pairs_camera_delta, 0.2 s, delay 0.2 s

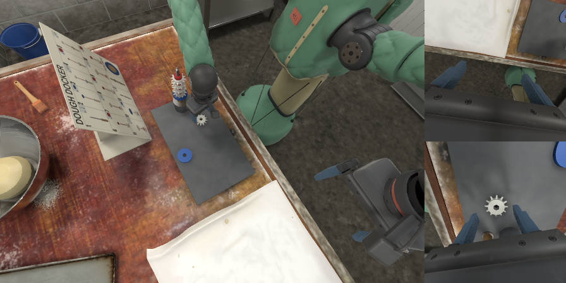R -41 -109 757, -7 36 93, -74 61 -29, 68. L 245 120 359, -8 36 93, -43 -85 29, 110. Camera 737, 8 -36 -93

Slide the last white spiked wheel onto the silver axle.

R: position x=+0 y=+2 z=+4 rotation rx=-0.1 ry=+0.0 rz=+0.1 | L: position x=+0 y=+0 z=+0 rotation rx=+0.1 ry=+0.0 rz=+0.0
